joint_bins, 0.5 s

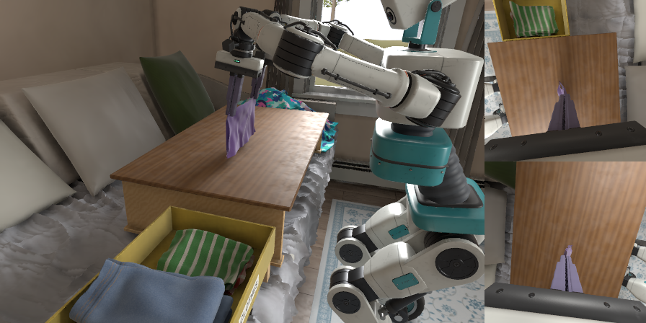R joints 112 24 -95 77 -79 92 -40, 560 -127 926, 17 0 -99, -99 -3 -17, 2. L joints 109 25 -92 78 98 -95 145, 554 127 926, 17 2 -99, 99 2 17, 2. Torso joints 202. Base. Camera 193 1060 1184, 30 -87 -39, -94 -33 2

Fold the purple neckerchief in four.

129 131 121 138 127 118 136 0 125 134 128 139 124 135 131 2 128 128 128 128
